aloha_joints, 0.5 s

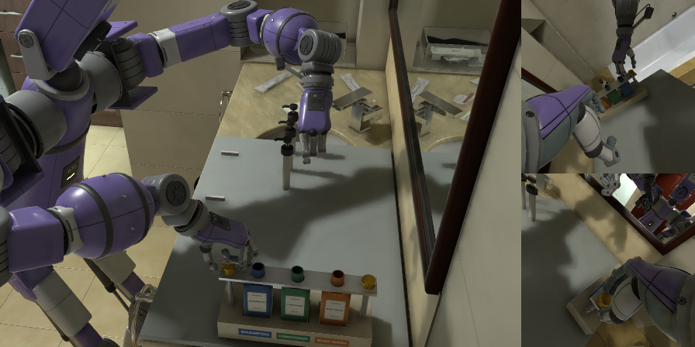R joints 133 46 -113 124 64 -49 52, 468 -64 179, -1 -2 -100, 79 61 -2, 34, tips 14 22 124, 24 72 126, 6 71 125, -10 41 64. L joints 129 60 -92 95 118 -67 -38, 519 204 276, 0 1 -100, -35 94 1, 32, tips 16 -15 109, 16 -79 109, 6 -44 74, -10 -40 66. Torso joints 416. Base. Camera 826 -669 921, -34 72 -60, 90 43 0
[2.247, 1.041, -1.612, 1.650, 2.061, -1.172, -0.658, 0.33, 0.016, -0.015, 0.109, 0.016, -0.079, 0.109, 0.006, -0.044, 0.074, -0.010, -0.040, 0.066, 2.325, 0.800, -1.973, 2.165, 1.110, -0.850, 0.910, 0.36, 0.014, 0.022, 0.124, 0.024, 0.072, 0.126, 0.006, 0.071, 0.125, -0.010, 0.041, 0.064, 0.416, 0.000, 0.000, 0.000]

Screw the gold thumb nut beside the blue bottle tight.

[2.267, 1.041, -1.603, 1.649, 2.064, -1.187, -0.649, 0.34, 0.016, -0.015, 0.109, 0.015, -0.079, 0.109, 0.006, -0.044, 0.074, -0.010, -0.040, 0.065, 2.181, 0.819, -1.782, 1.886, 1.895, -0.843, -0.480, 0.36, 0.015, 0.022, 0.124, 0.024, 0.072, 0.126, 0.006, 0.071, 0.125, -0.010, 0.040, 0.065, 0.410, 0.000, 0.000, 0.000]
